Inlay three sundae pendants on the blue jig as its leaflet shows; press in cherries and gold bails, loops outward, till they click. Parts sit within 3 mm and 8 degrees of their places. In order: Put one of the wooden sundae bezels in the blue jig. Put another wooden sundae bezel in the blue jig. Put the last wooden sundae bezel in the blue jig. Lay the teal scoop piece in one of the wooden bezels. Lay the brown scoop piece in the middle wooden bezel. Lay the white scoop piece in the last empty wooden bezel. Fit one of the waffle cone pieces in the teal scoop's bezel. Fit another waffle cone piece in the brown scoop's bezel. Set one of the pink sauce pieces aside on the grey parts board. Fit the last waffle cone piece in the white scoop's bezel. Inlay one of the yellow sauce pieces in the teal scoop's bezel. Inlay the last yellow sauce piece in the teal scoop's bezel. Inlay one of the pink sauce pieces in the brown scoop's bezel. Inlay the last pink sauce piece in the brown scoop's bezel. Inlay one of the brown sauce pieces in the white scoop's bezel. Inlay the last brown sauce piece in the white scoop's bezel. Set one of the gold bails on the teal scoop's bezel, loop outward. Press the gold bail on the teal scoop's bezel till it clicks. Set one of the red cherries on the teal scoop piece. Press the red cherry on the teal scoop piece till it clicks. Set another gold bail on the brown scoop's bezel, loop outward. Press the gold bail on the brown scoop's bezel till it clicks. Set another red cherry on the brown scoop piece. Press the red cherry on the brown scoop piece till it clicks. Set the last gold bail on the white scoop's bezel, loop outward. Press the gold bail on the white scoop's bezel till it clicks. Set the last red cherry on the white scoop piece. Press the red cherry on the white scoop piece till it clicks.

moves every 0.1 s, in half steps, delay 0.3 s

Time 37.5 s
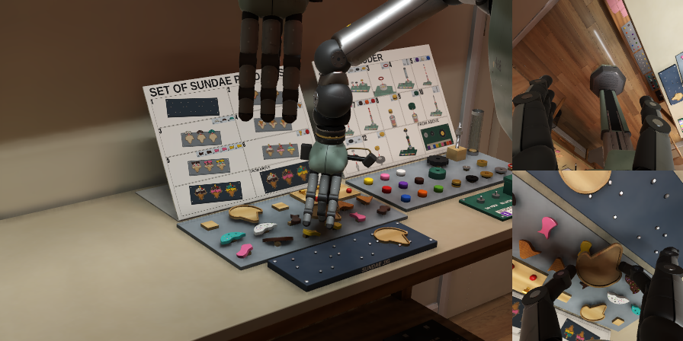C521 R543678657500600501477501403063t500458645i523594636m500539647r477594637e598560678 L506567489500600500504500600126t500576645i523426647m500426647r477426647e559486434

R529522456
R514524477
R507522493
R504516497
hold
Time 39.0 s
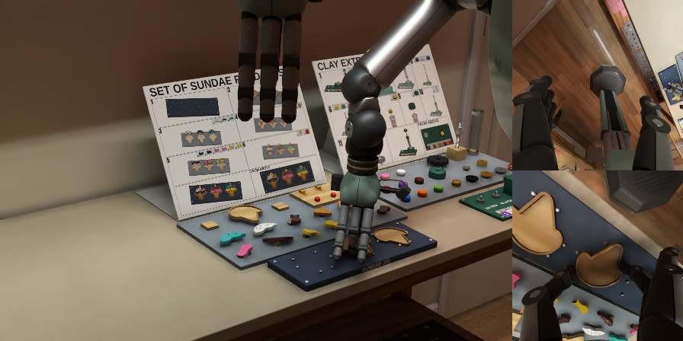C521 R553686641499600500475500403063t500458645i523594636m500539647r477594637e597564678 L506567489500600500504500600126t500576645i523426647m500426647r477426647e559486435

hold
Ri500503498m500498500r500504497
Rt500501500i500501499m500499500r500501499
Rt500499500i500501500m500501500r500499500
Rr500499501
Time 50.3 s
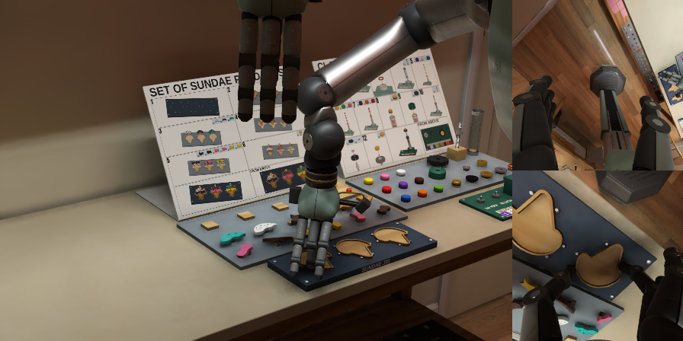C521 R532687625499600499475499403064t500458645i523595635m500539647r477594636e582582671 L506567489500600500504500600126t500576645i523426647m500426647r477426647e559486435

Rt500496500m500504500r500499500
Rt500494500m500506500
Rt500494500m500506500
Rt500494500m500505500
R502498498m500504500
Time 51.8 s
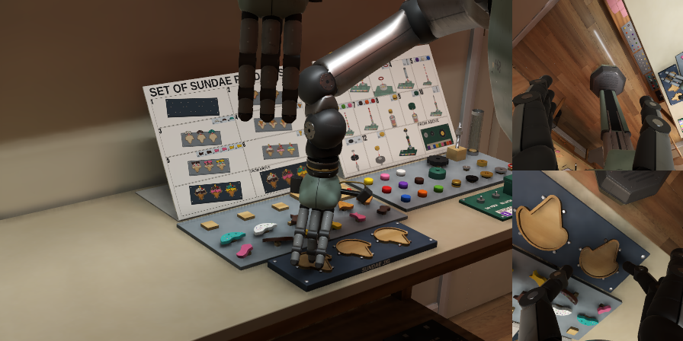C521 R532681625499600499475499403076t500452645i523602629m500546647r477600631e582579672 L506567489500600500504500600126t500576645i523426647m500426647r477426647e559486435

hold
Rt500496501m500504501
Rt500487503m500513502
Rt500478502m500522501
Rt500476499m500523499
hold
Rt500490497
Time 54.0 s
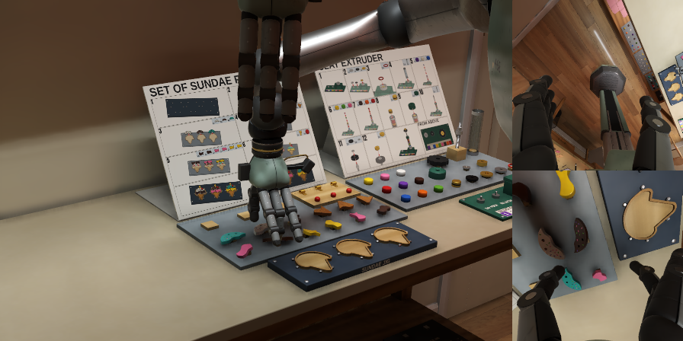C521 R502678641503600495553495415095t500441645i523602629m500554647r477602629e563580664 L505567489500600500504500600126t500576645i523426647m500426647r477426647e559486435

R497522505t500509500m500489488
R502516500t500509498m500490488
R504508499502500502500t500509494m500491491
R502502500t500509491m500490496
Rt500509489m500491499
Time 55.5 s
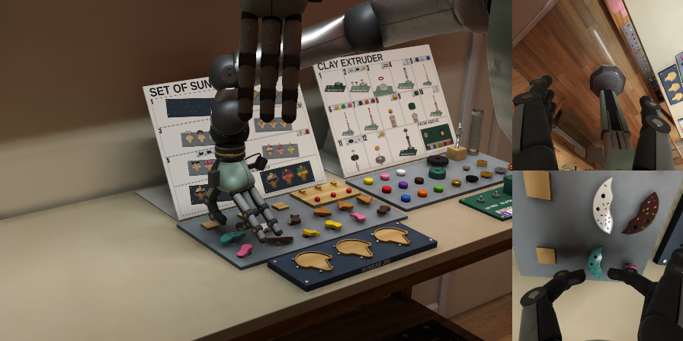C521 R491684647504600497575495434028t500475629i523602629m500521630r477602629e555582657 L506567489500600500504500600126t500576645i523426647m500426647r477426647e559486434

R500508500500502500500t500501500i500500499m500501501r500501500
R498508500t500502501
R500510498i500502498
R502514498t500502500i500502498
R502510500
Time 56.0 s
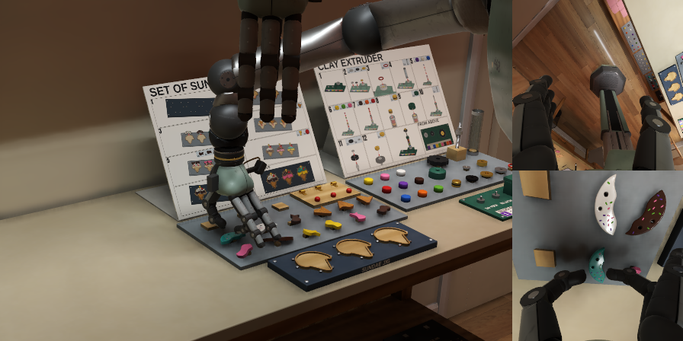C521 R491687647505600497575494434027t500475629i523600631m500520630r477601631e553583656 L506567489500600500504500600126t500576645i523426647m500426647r477426647e559486434

R502504498
R502500498
Ri500503498
Rt500501500i500504496m500498500
Rt500504500m500495500
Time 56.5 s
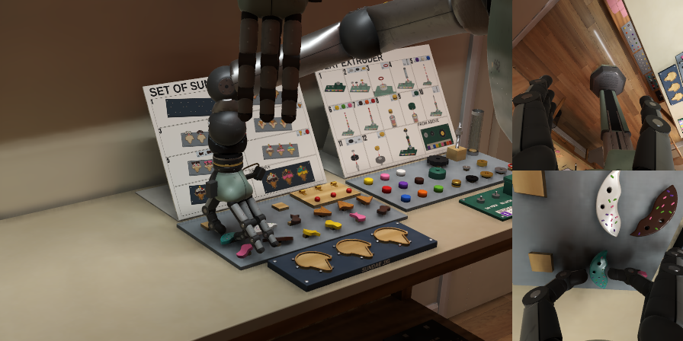C521 R491690647505600496575494434026t500477629i523598633m500521631r477602629e553584655 L506567489500600500504500600126t500576645i523426647m500426647r477426647e559486434

Rt500505500m500495500
Rm500495500
Rt500503500m500495500
Rt500499499m500498499
Ri500498502r500497503
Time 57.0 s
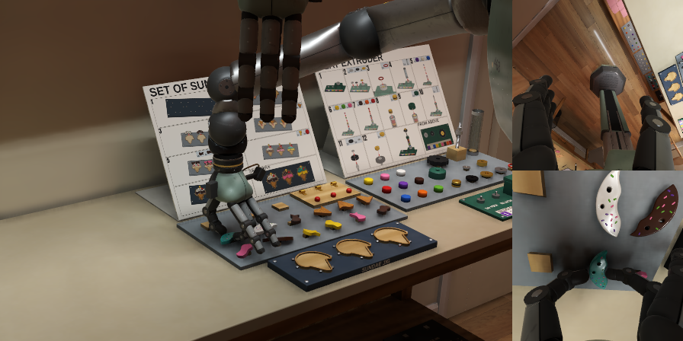C521 R491690647505600497575494434019t500481629i523602629m500517631r477602629e553585655 L506567489500600500504500600126t500576645i523426647m500426647r477426647e559486434

Ri500497503r500496504
Rt500502499i500497503m500498499r500495504
Rt500502500i500496504r500498501
Ri500496503r500499500
Ri500498502r500498501
R502494498
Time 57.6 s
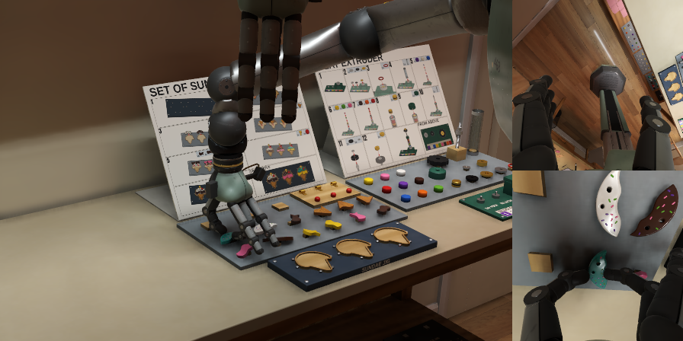C521 R491690647504600497575494434018t500480628i523600631m500516630r477599632e553584655 L506567489500600500504500600126t500576645i523426647m500426647r477426647e559486434

R502488498i500499500
R502480500i500501499
R502476500i500501499
R504474499i500499500
R504476497i500498501
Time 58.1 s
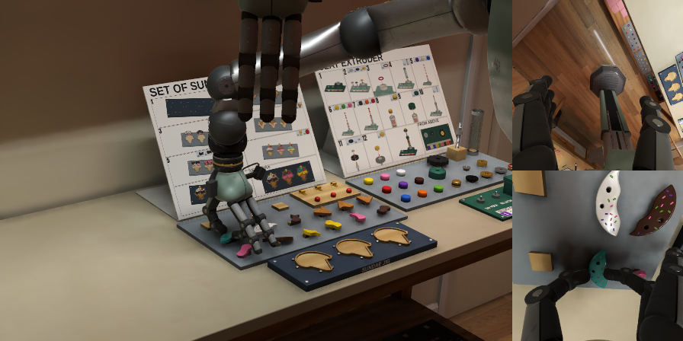C521 R490688647504600497575494434017t500481629i523596635m500515630r477596634e553584656 L506567489500600500504500600126t500576645i523426647m500426647r477426647e559486434

R502482498
hold
hold
hold
R502492498
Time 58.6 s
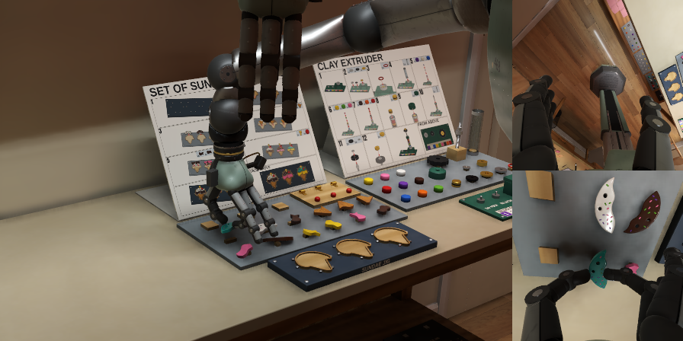C521 R491683647504600497575494434017t500481629i523595635m500515630r477596634e554582657 L506567489500600500504500600126t500576645i523426647m500426647r477426647e559486434

R506488499
R516486501
R531488505
R560492506500502502500
R587496511502504502500
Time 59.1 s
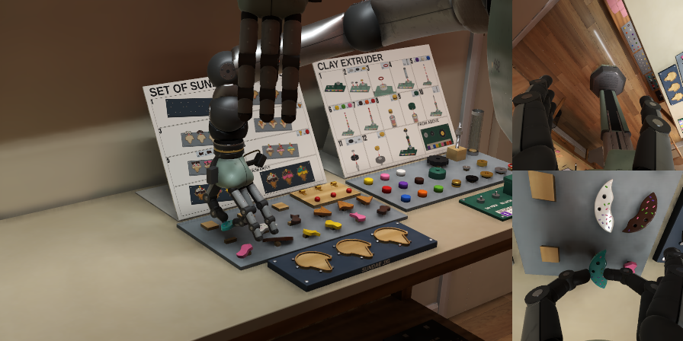C521 R492682647504600497575494434017t500481629i523595635m500515630r477596634e555581659 L506567489500600500504500600126t500576645i523426647m500426647r477426647e559486434

R610498515502506502500
R620498516500506502500
R629498518500506502500
R629496516502506502500
R629498516502506502500
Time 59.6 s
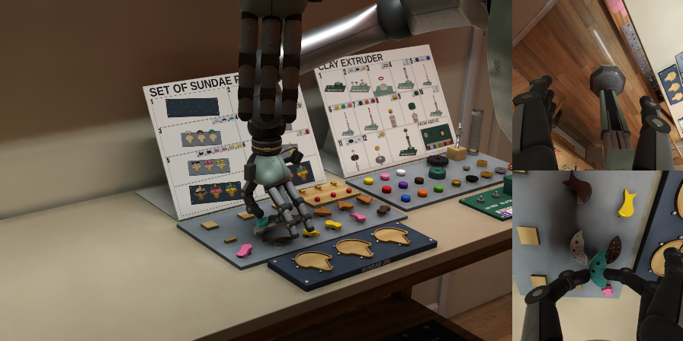C521 R515681651503600498572497431017t500481629i523595635m500515630r477596634e576575671 L506567489500600500504500600126t500576645i523426647m500426647r477426647e559486434

R626498515500504502500
R629498516502504502500
R625498517502506502500
R608504514500506502500
R587510511500504502500
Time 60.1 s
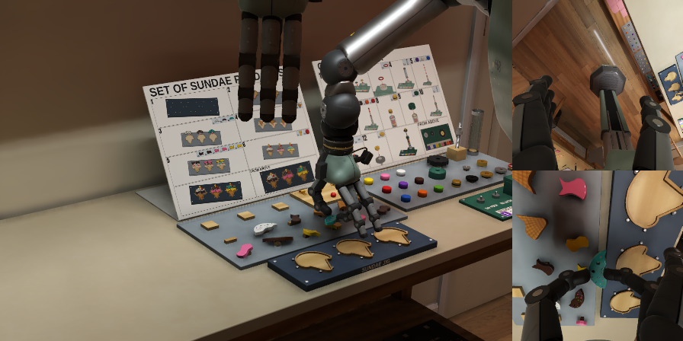C521 R550681657501600501569500427017t500481629i523595635m500515630r477596634e600558678 L506567489500600500504500600126t500576645i523426647m500426647r477426647e559486434

R554516507m500498500
R529520503
R512520500
R506516499
hold
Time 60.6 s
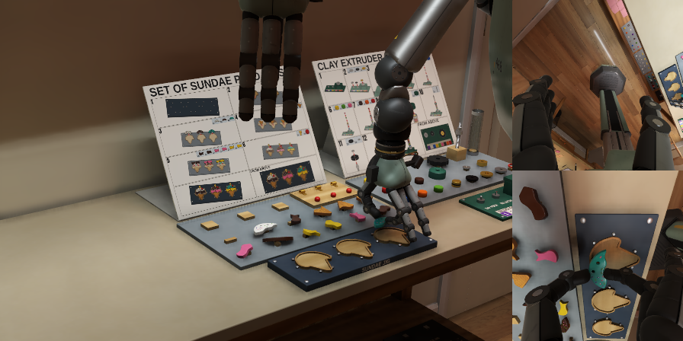C521 R570685660499600502566502425017t500481629i523595635m500515631r477596634e607549678 L506567489500600500504500600126t500576645i523426647m500426647r477426647e559486435

hold
hold
R501502496502502500500
R501506496
R502506498
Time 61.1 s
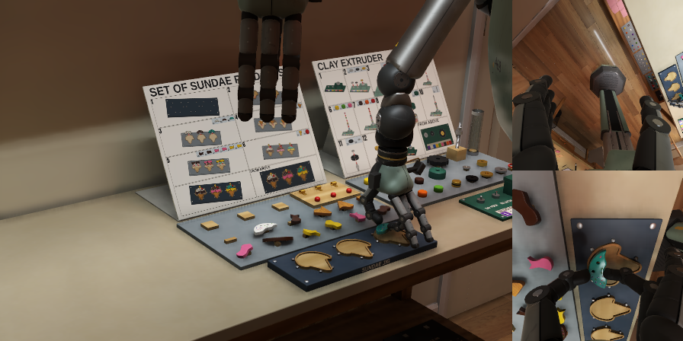C521 R570687661500600502566501425017t500481629i523595635m500515631r477596634e606550678 L506567489500600500504500600126t500576645i523426647m500426647r477426647e559486435

R502504500500502500500
R502504498
R502504498
hold
hold
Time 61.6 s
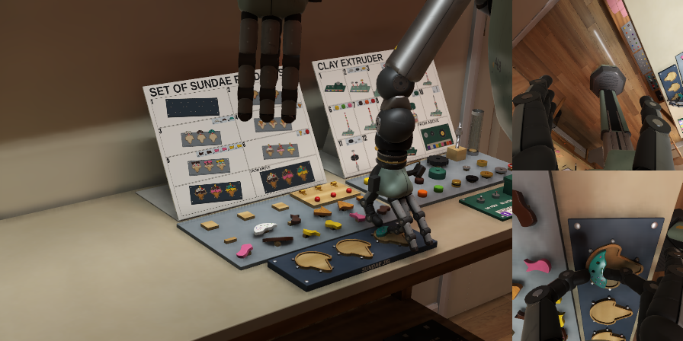C521 R570689660500600502565502424017t500481629i523595635m500515631r477596634e606552679 L506567489500600500504500600126t500576645i523426647m500426647r477426647e559486435

R500500502500498500500
R499500504500496500500
Rm500499500
Rt500499500m500501500
hold
Rt500498500m500501500
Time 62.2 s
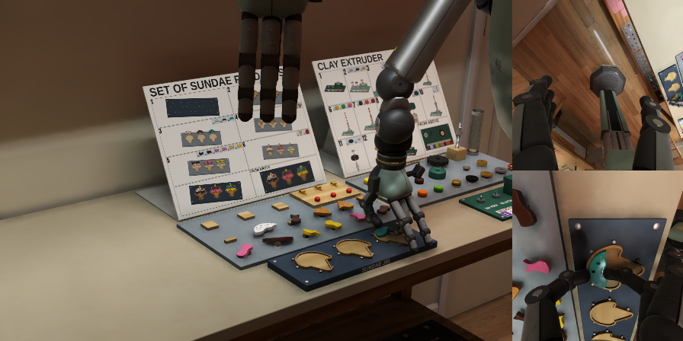C521 R570689661500600502566501425017t500481629i523595635m500515631r477596634e605552679 L506567489500600500504500600126t500576645i523426647m500426647r477426647e559486435

Rt500498500m500502500
Rt500497500m500503500
Rt500498500m500504500
Rt500499500i500502499r500502499
Ri500504497r500504497
R502496498i500505496r500505496
R502490498i500504496r500504497
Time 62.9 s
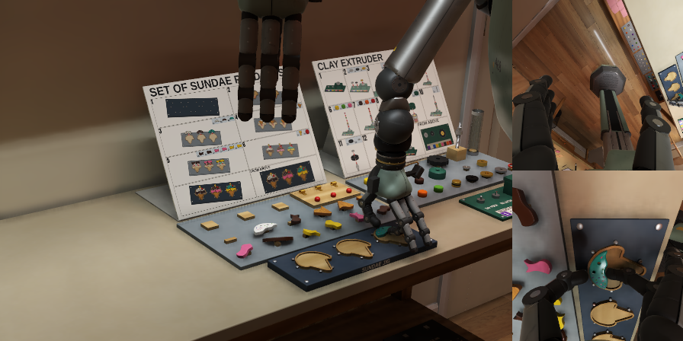C521 R570689661500600502566501425024t500478629i523596634m500520631r477596634e605552679 L506567489500600500504500600126t500576645i523426647m500426647r477426647e559486435

R502484498i500503497r500503498
R502482498i500502498
R500480500t500499500i500501499
R498474498
R491470495500502498500
